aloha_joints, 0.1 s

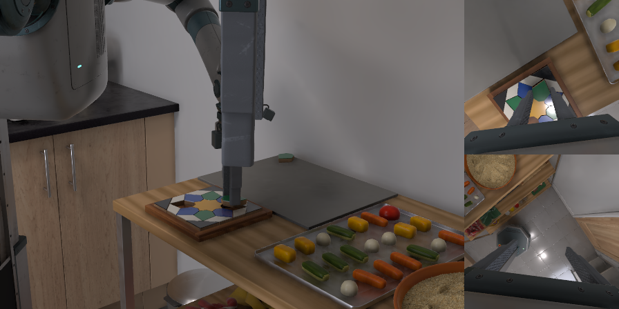R joints -2 120 8 124 118 -78 34, 404 -446 1331, 0 0 -100, 0 -100 0, 128. L joints 58 80 -107 129 50 -58 85, 311 421 914, 0 0 -100, 38 -92 0, 45. Torso joints 917. Base. Camera 445 -994 1487, -9 94 -32, 100 10 1
[1.017, 1.388, -1.874, 2.253, 0.880, -1.020, 1.476, 0.35, -0.038, 2.088, 0.143, 2.173, 2.057, -1.360, 0.597, 1.00, 0.917, 0.000, 0.000, 0.000]

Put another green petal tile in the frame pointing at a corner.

[1.010, 1.383, -1.876, 2.252, 0.864, -1.023, 1.493, 0.33, -0.037, 2.088, 0.142, 2.173, 2.057, -1.360, 0.597, 1.00, 0.917, 0.000, 0.000, 0.000]
